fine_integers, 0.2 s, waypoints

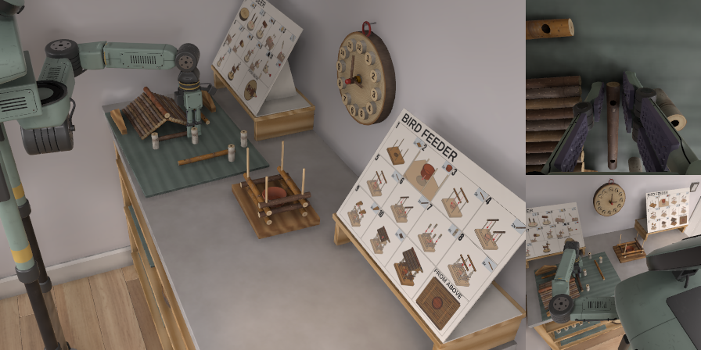R 656 231 28, 0 0 -100, 2 -100 0, 21. Base. Camera 233 -1357 982, 32 76 -57, 92 -38 1
65571,23111,2825,31408,370,-50,2138,0,0,0

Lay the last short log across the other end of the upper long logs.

65605,23097,2729,31411,233,-42,860,9,-40,-1
